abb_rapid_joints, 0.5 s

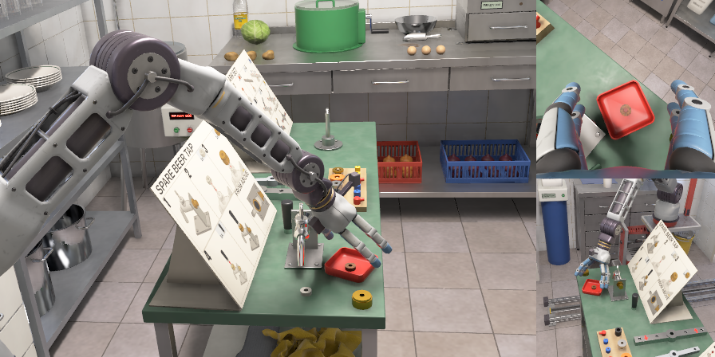R joints 49 47 90 0 9 91, 761 -577 66, 37 -43 -82, -76 -66 0, 126, tips 18 -72 148, 18 72 147, -18 73 147, -18 -73 147. Torso joints 463. Camera -429 -574 754, 90 13 -41, 11 -99 -7
MoveAbsJ [48.8,47.3,89.6,-0.5,8.7,90.7], vmax, fine, tool0;
g_MoveTo 126.1;
Set_thumb [18.4,-72.2,147.7];
Set_index [18.4,72.1,147.2];
Set_middle [-18.4,72.9,147.3];
Set_ring [-18.4,-72.9,147.0];
Set_torso [463.0];

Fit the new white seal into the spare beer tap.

MoveAbsJ [48.9,46.7,89.2,1.5,10.1,87.6], vmax, fine, tool0;
g_MoveTo 111.8;
Set_thumb [18.4,-61.6,146.9];
Set_index [18.4,63.8,146.9];
Set_middle [-18.4,64.6,147.0];
Set_ring [-18.4,-64.6,146.7];
